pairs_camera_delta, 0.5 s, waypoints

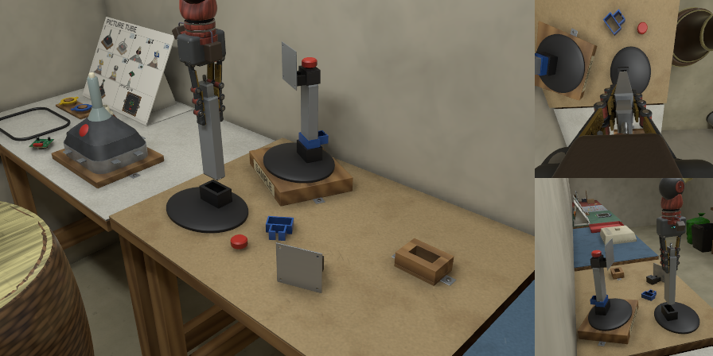R -131 -143 1262, 3 88 48, -72 36 -60, 25. Camera 717, -3 -88 -48

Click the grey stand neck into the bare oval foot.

position x=+3 y=+36 z=+19 rotation rx=-0.2 ry=-0.2 rz=+0.4 grip=-13
